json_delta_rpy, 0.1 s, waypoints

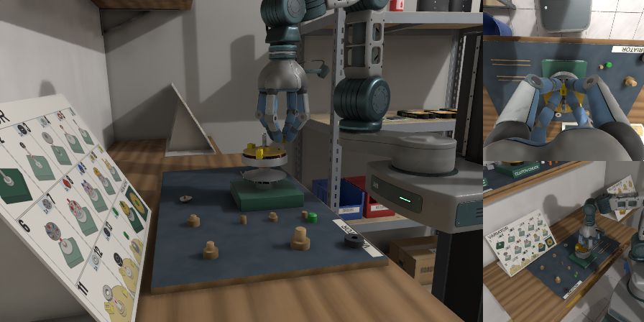R 419 -23 1023, 0 0 -100, 73 69 0, 16, tips 0 -18 157, 17 0 158, 0 17 158, -18 0 157. Base. Camera 693 725 1154, -23 -94 -24, -97 24 -2

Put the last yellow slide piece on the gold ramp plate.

{"arm": {"position": {"x": 0.6, "y": 0.6, "z": -10.9}, "grip": 0.01, "thumb": {"thumb_x": 0.0, "thumb_y": 4.7, "thumb_z": -1.8}, "index": {"index_x": -7.3, "index_y": 0.0, "index_z": -3.1}, "middle": {"middle_x": 0.0, "middle_y": -7.3, "middle_z": -3.5}, "ring": {"ring_x": 5.7, "ring_y": 0.0, "ring_z": -2.8}}, "base": {"forward": 0.6, "left": 0.0, "turn_left": 0.0}}
